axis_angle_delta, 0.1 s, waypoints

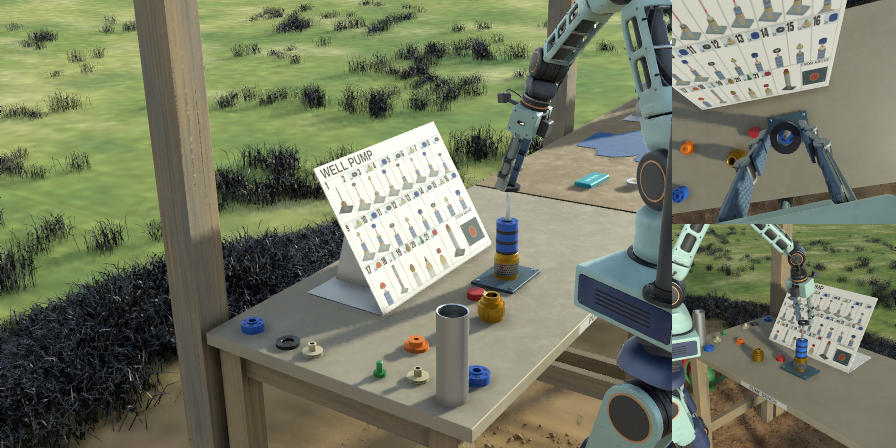R 547 -75 1056, 28 13 -95, 43 -90 0, 50. Base. Camera -872 1195 1656, 81 -46 -35, -51 -86 -4

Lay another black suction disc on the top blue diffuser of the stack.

position: 0.0 0.2 -4.1; gripper: 4.1
base: 0.0 0.1 0.0
